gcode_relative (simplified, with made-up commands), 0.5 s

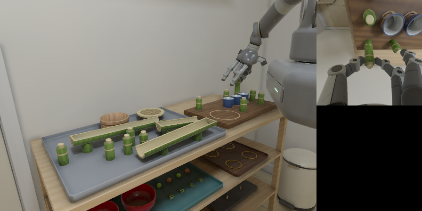R 216 -770 135, 32 -15 -93, 56 82 6, 25, tips 0 -25 176, 30 95 176, 0 23 178, -30 95 176. Base. Camera 240 514 355, 33 -90 -29, -94 -33 -4

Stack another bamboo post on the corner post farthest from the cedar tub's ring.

G91 G1 X0.0 Y0.0 Z0.0 A0.0 B0.0 C0.0 S38.8
M100 (thumb) 0.0 -11.3 1.2
M100 (index) 0.0 14.1 -7.0
M100 (middle) 0.0 11.8 1.3
M100 (ring) 0.0 13.9 -6.9
